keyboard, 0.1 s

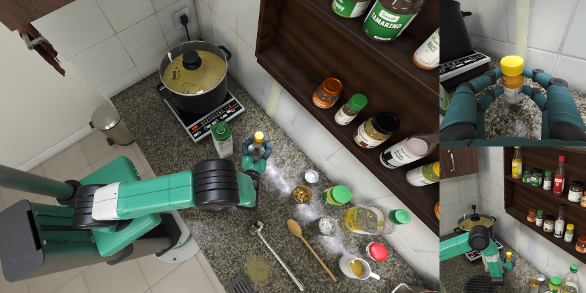R 97 821 344, 22 21 95, 97 0 -22, 28, tips 19 -22 146, 18 22 146, -18 23 146, -18 -23 146. Camera 897, -7 93 37, 100 7 0

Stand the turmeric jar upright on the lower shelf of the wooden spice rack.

> r22 e1 x15
